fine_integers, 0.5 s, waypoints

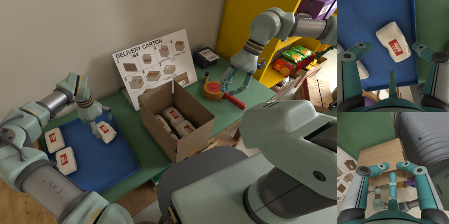R 390 -222 258, -9 42 -91, -82 49 30, 20, tips 0 -18 146, 16 9 147, -15 9 147. L 564 285 86, 0 0 -100, 38 -93 0, 97, tips 0 56 147, 49 -28 147, -48 -28 146. Base. Camera 24 168 733, 58 -23 -78, -39 -92 -2
39007,-22195,25789,-13880,26060,6310,1954,0,-1788,14631,1554,883,14677,-1517,885,14664,56418,28479,8630,30808,6047,-21,9657,0,5636,14663,4903,-2823,14668,-4842,-2795,14630,0,0,0

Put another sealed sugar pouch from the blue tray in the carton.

38997,-22196,25789,-13883,26064,6302,1953,0,-1806,14637,1522,853,14669,-1540,902,14675,56265,28837,4013,30806,6050,-21,10448,0,6036,14663,5203,-3023,14668,-5242,-2995,14630,6,23,0
